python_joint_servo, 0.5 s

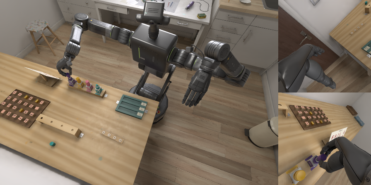R joints 137 73 -122 113 64 -88 88, 484 -434 137, 3 1 -100, 64 -77 1, 15, tips 15 29 124, 24 60 125, 6 58 125, -11 43 56, -22 42 51. L joints 153 79 -90 118 101 -104 40, 349 351 336, 0 0 -100, -100 0 0, 96, tips 15 12 123, 21 -106 124, 4 -106 125, -13 -107 122, -28 -104 102. Torso joints 190. Base. Camera 797 314 901, -48 -26 -84, -50 86 2
right.servo_j([2.390, 1.278, -2.121, 1.973, 1.120, -1.533, 1.543])
right.gripper.move(0.015)
right.move_thumb(0.015, 0.029, 0.124)
right.move_index(0.024, 0.060, 0.125)
right.move_middle(0.006, 0.058, 0.125)
right.move_ring(-0.011, 0.043, 0.056)
right.move_little(-0.022, 0.042, 0.051)
left.servo_j([2.677, 1.380, -1.569, 2.061, 1.769, -1.809, 0.705])
left.gripper.move(0.096)
left.move_thumb(0.015, 0.012, 0.123)
left.move_index(0.021, -0.106, 0.124)
left.move_middle(0.004, -0.106, 0.125)
left.move_ring(-0.013, -0.107, 0.122)
left.move_little(-0.028, -0.104, 0.102)
torso.move(0.190)
base.move(0.000, 0.000, 0.000)

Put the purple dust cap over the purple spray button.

right.servo_j([2.350, 1.285, -2.132, 1.985, 1.086, -1.503, 1.571])
right.gripper.move(0.000)
right.move_thumb(0.016, 0.039, 0.121)
right.move_index(0.023, 0.054, 0.123)
right.move_middle(0.006, 0.054, 0.123)
right.move_little(-0.022, 0.041, 0.051)
